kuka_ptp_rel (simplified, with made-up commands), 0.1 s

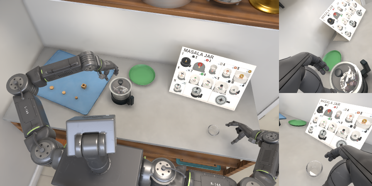R joints 78 97 -90 70 143 -69 -41, 384 -564 125, -9 49 -87, 99 17 0, 81, tips 13 -9 103, 20 88 105, 5 88 105, -8 34 55, -18 33 50. L joints 99 46 -84 108 83 -66 31, 528 96 244, 0 -4 -100, -82 57 -2, 41, tips 12 -12 105, 20 -66 106, 6 -65 106, -9 -35 51, -18 -33 46. Torso joints 665. Base. Camera -95 -127 1082, 55 6 -83, 18 -98 5

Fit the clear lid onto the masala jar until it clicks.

R: PTP_REL {A1 -0.01, A2 -0.06, A3 -0.01, A4 -0.08, A5 0.01, A6 -0.01, A7 -0.01}
L: PTP_REL {A1 0.07, A2 0.06, A3 0.10, A4 0.04, A5 0.13, A6 -0.13, A7 -0.02}
L: GRIP(42.2)
L: SET_ring({ring_x 0.5, ring_y 1.0, ring_z 1.3})
